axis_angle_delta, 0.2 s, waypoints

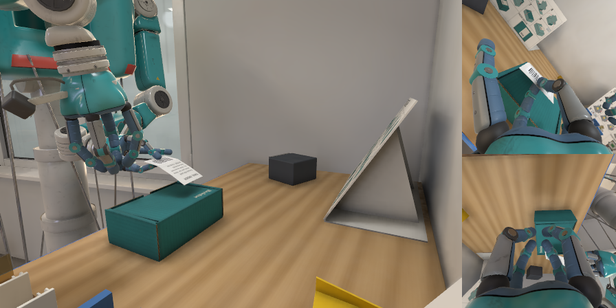R 488 -109 969, -3 21 -98, -77 62 16, 17, tips 0 -15 123, 16 0 123, 0 15 123, -16 0 123. L 345 70 921, 87 46 -17, 15 8 99, 0, tips 0 5 123, 83 0 118, 0 -5 123, -86 0 117. Base. Camera 864 -316 1057, -60 77 -20, 79 61 -2

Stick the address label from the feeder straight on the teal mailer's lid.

right position: -0.2 1.7 0.0; rotation: -0.13 -0.17 0.98 2.3; gripper: 1.8; thumb: 0.0 0.0 0.0; index: 0.1 0.0 0.0; middle: 0.0 0.1 0.0; ring: 0.0 0.0 0.0
left position: 0.0 -0.2 0.0; gripper: 0.0; thumb: 0.0 -0.5 -0.2; index: 0.0 0.0 0.0; middle: 0.0 0.8 -0.4; ring: -0.2 0.0 -0.1
base: 0.5 0.1 -1.7
